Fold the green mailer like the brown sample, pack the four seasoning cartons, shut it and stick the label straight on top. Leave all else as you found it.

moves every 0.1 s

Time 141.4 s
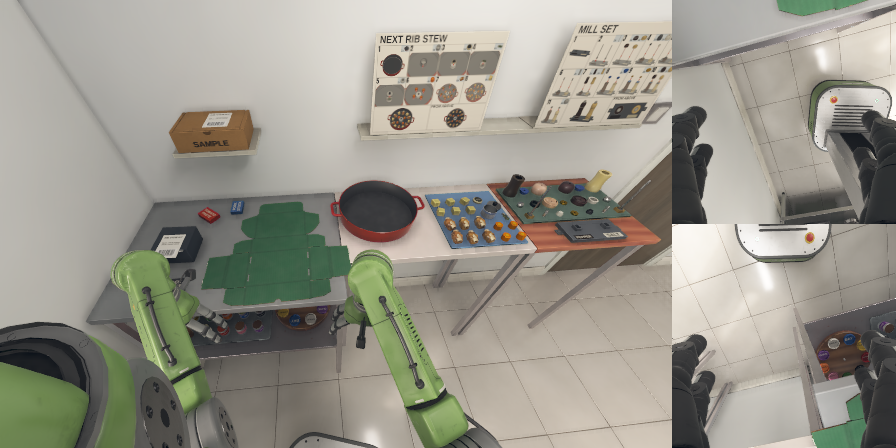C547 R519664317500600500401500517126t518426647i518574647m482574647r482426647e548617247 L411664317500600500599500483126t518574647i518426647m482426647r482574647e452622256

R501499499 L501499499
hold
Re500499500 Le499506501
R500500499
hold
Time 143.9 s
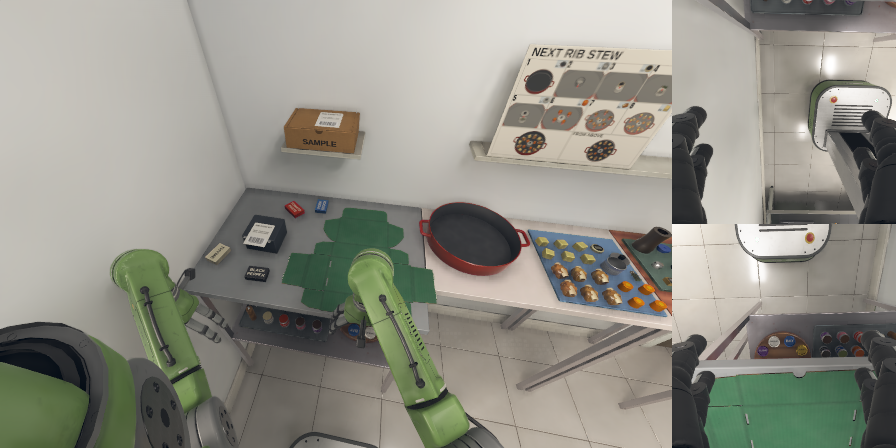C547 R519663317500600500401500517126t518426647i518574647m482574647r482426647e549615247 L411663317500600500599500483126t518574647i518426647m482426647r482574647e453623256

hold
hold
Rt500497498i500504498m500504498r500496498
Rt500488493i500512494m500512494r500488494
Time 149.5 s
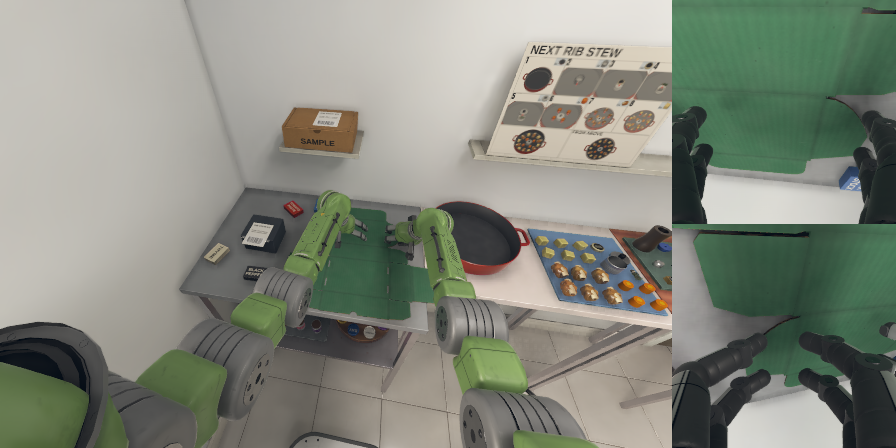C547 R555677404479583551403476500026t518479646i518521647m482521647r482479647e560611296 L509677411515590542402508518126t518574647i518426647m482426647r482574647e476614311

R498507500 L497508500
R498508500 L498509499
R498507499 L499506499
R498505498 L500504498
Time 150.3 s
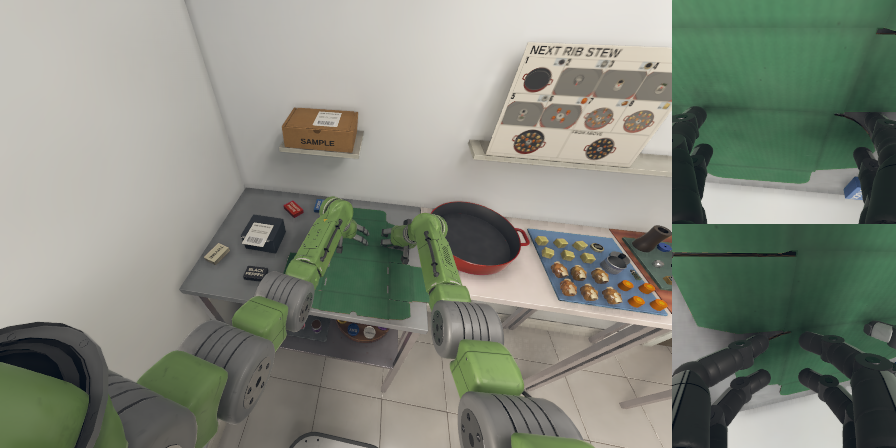C547 R551680402480583552403476500024t518480646i518521647m482521647r482479647e558613295 L511681408515590542402507519126t517576646i518426647m482426647r482574647e477615310

R492504472t501498501 L502502474500501499500t501497501
R494504468500502501500 L499501471499501499500t502496502
R496504470t501497502 L497501473499501499500
R497503477 L497501479t502496502
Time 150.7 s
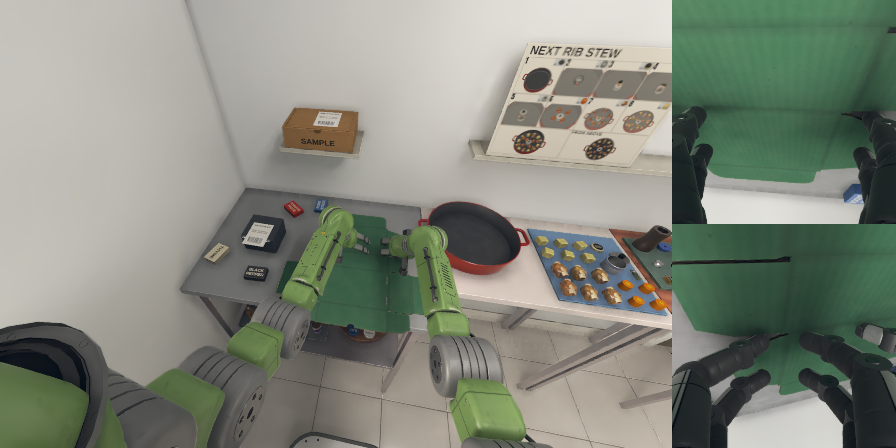C547 R549680392481583553403476502024t518480646i518521647m482521647r482479647e557621283 L511680399515589542402507520126t518574647i518426647m482426647r482574647e475624301

R499499488499500500500t502496502 L498498488
R501494494499501500500 L499494496t501497501
R503488492499504500500 L500489495497500500500
R503484484500508500500t500499500e499499494 L501486488494500502500t499501499e503499503
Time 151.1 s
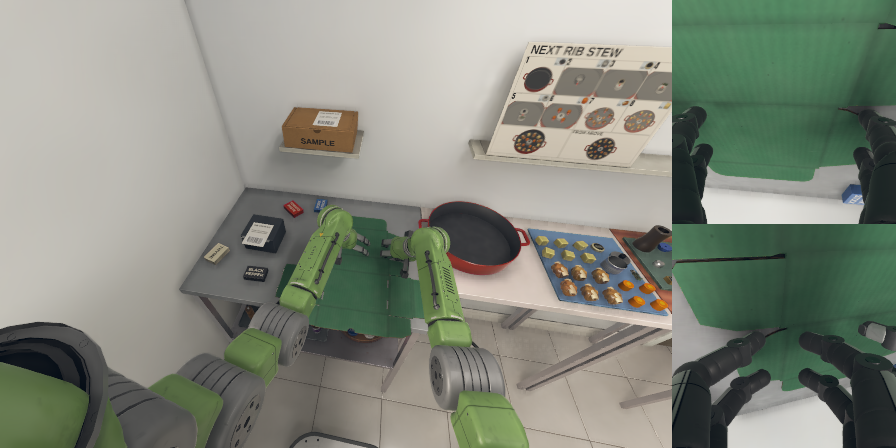C547 R550677388483583552403476506028t520477648i518521647m482521647r482479647e556622278 L511678395515591539402508520126t519571648i518426647m482426647r482574647e474625297

R501487472501512500500t499501499 L504490475490500504500t499502499
R500491462502516500500t499502499 L507496465487499505500
R500495457501519500500 L509501458485499506500
R500495458501520500500 L510504458483499507500
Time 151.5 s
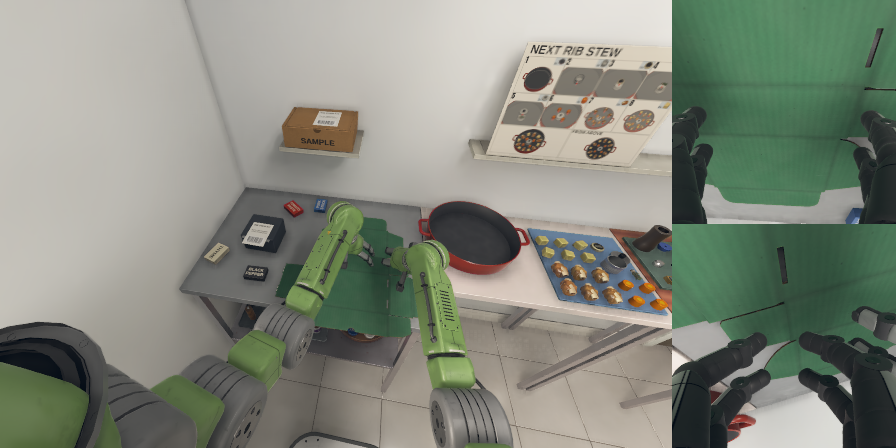C547 R551673374495582556407476528026t519479647i518521647m482521647r482479647e554626264 L513676382508597523402504518126t518573647i518426647m482426647r482574647e477625297

R499496460501519500500 L509508461483499507500
R499497461501519501500 L508509465484499506500
R497498463501517505500 L505509474487500504500
R494499466503515508500 L501507483491500503500
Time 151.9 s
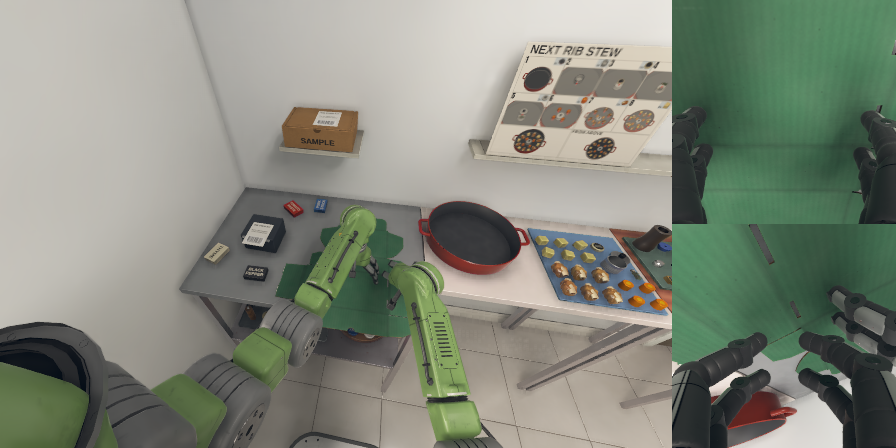C547 R551672359506581558418471550026t519479647i518521647m482521647r482479647e552628247 L516680369501600503401500517126t518573647i518426647m482426647r482574647e480622297

R492499469504513511500 L500503492495500501500
R490499470505512514500
R489500471505511515500
R489501472505511515500
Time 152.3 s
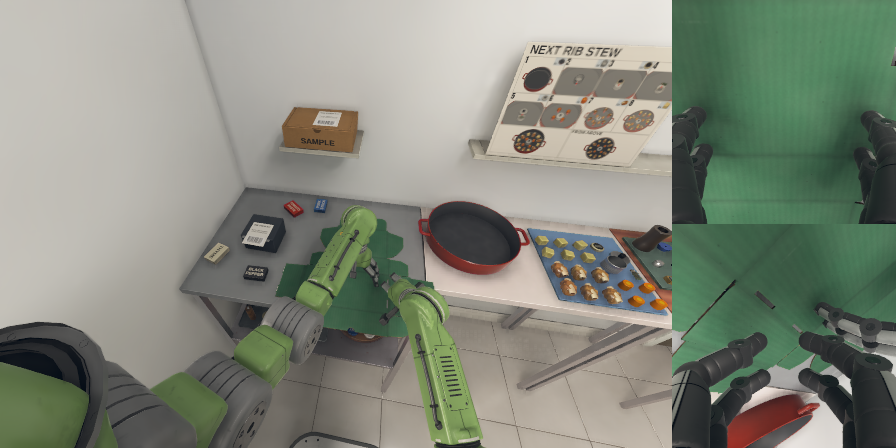C547 R547672347501578562435453560026t519479647i518521647m482521647r482479647e553629233 L516681368500600500401500517126t518573647i518426647m482426647r482574647e481621299

R489501472505511515500
R490500472505511515500
R489500472505511514500
R489500472505511514500
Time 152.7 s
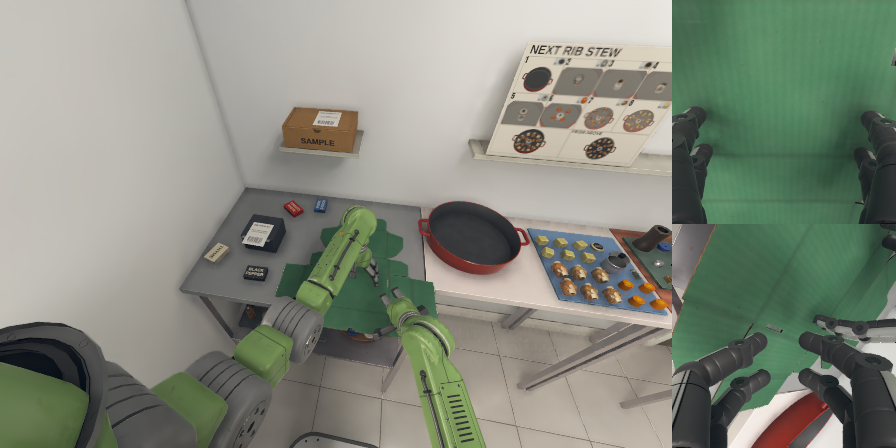C547 R542672336496573568457437565026t519479647i518521647m482521647r482479647e555628218 L516681368500600500401500517126t518573647i518426647m482426647r482574647e481621299

R489500472505511515500
R490501472505511515500
R489501472505511515500
R488503473505510513500
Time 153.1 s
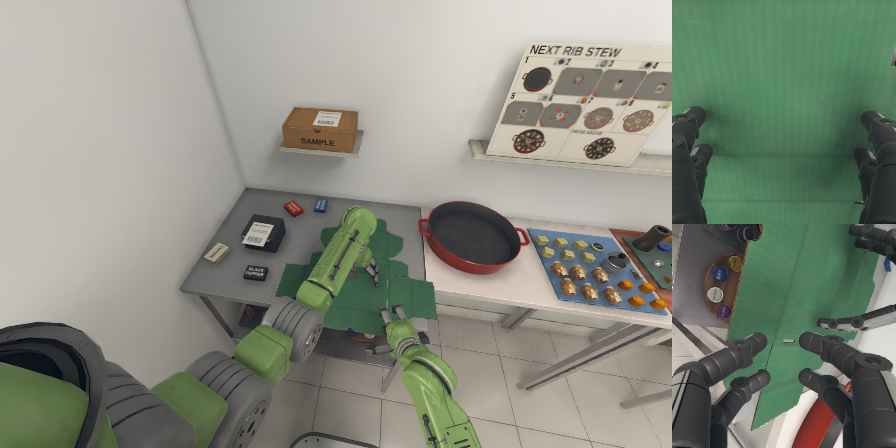C547 R538672325492567574482426565026t519479647i518521647m482521647r482479647e559625205 L516681368500600500401500517126t518573647i518426647m482426647r482574647e481621299

R485512477504508510500
R483521481503505507500
R484524487501503504500
R487520492
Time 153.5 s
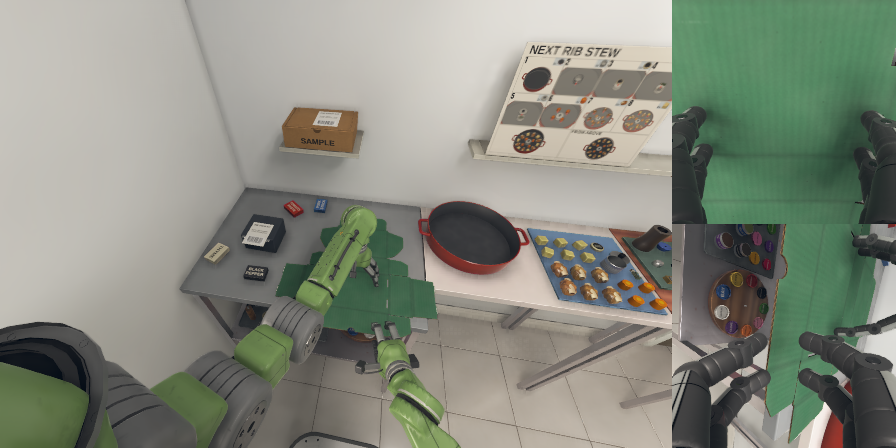C547 R532680318492564576493423564026t519479647i518521647m482521647r482479647e566625200 L516681368500600500401500517126t518573647i518426647m482426647r482574647e481621299

R492511497
hold
hold
L499499498
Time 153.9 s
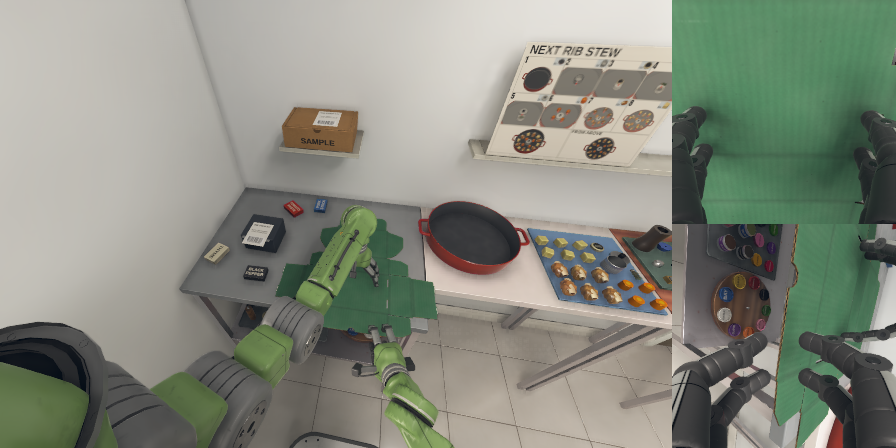C547 R531682318492564576493423564026t519479647i518521647m482521647r482479647e568626201 L516681368500600500401500517126t518573647i518426647m482426647r482574647e481621299

R500500499
R502505502500499500500 L499501499
R503510506500498500500e491510501 L500503500e500499501
R502510513 L500505499500499500500e500500501
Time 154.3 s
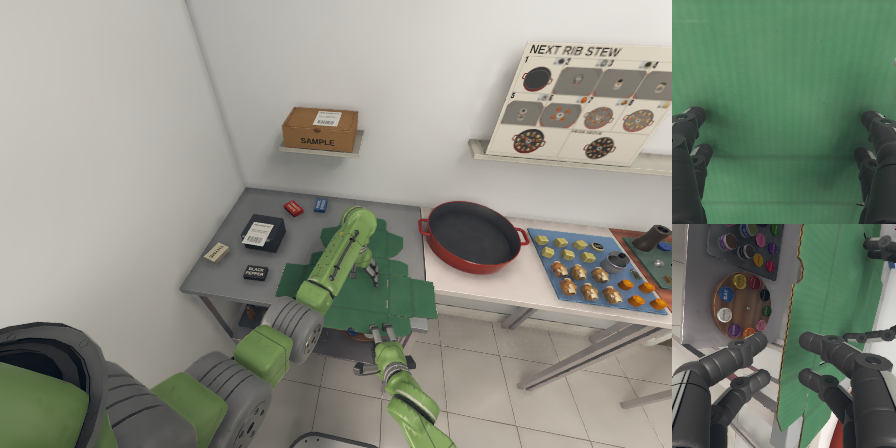C547 R532684320490564576492423564026t519479647i518521647m482521647r482479647e566627201 L516681368500600500401500517126t518573647i518426647m482426647r482574647e481620299

R500505517 L500507499
R499498518 L499508499500499500500
R498492514 L499509499500499500500
R498483510e496505506 L499510498e500501500
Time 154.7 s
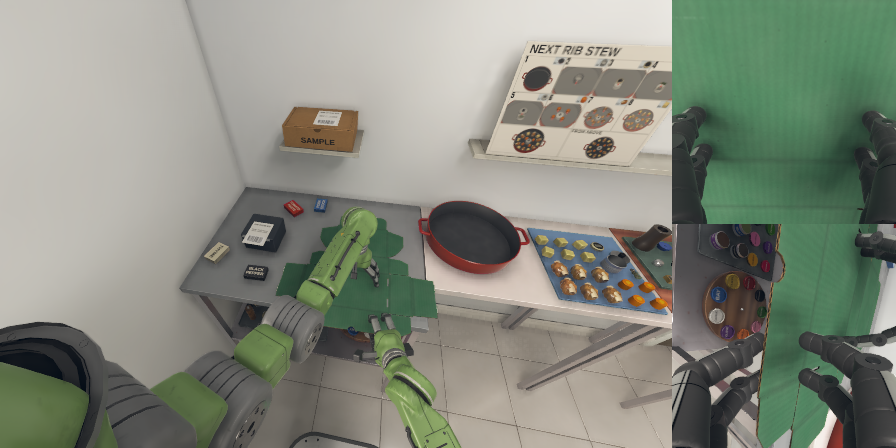C546 R532683327490564576492423564026t519478647i518521647m482521647r482479647e562630207 L517682369500600501401500515126t518574646i518426646m482426646r482575646e482620300

R500477506 L499511498
R501474508
R501474512r500503499
R501476517501500500500r500506498
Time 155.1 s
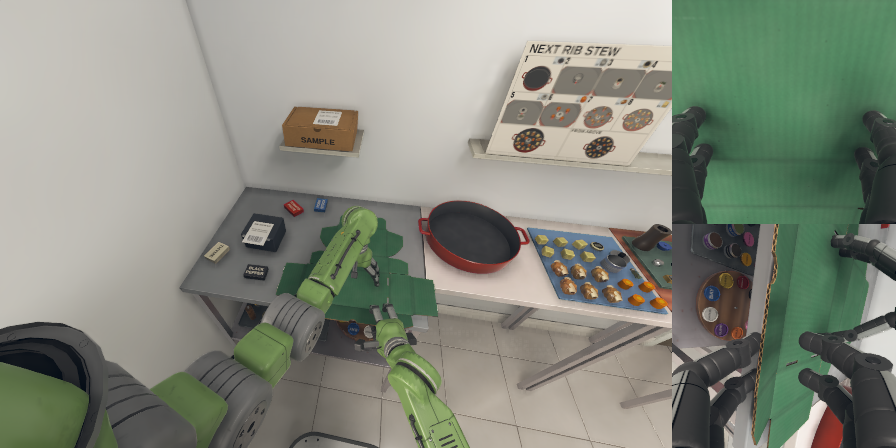C546 R532673330490564576492424564028t519477647i518521647m482521647r482472648e561630209 L517682369500600500401500515126t519575646i518426646m482426647r482575646e482619301

R502478521502500500500t499503499r500508498 Lr500498501
R503483524504500500500t499504499r500511497
R503488527505500501500r500513497 Li500501501
R503495528507500501500t500501499r500514496 Lt500498501
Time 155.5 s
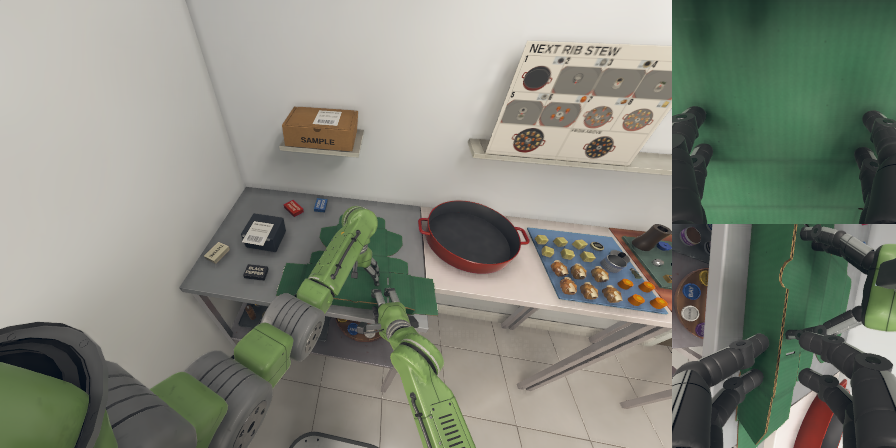C546 R534668339490561579492421560024t518480646i518521647m482521647r482472648e558631214 L517682369500600501401500514126t519575646i518426646m482426646r482575646e482619301

R503499527508500501500t501499500r500514496 Lr500497501
R503503523507500500500r500515496
R502503517506499500500r500512497
R501503510
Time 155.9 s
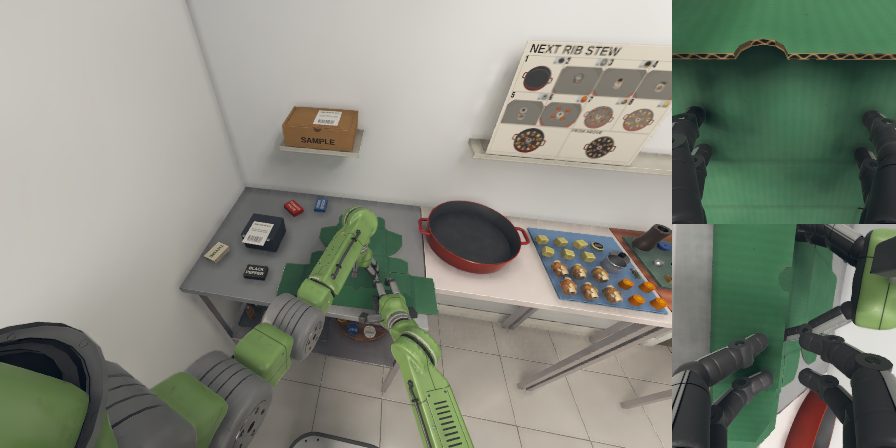C546 R535668347489554584493416553025t519479646i518521647m482521647r482483645e556634219 L517682369500600501401500514126t519574647i518425647m482426646r482574646e482619300

R500500504r500506499
R500498498r500505500 L498511496499501500500i500502500
R500496493500500500500r500502501
R502492487r500500501 Lm500501501
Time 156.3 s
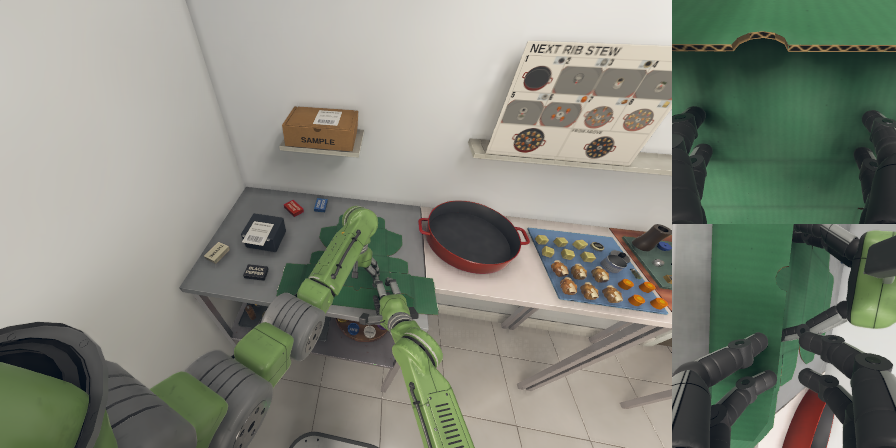C546 R535667345489553584493415553025t519479646i518521647m482521647r482485645e556633218 L517682369500600501401500514126t519574646i518425646m482425646r482574646e482619301

R505488481r500498501
R512483480r500497501 Lt499498501r500497502
R517480482r500496501 Li500503502
R517482487r500496501
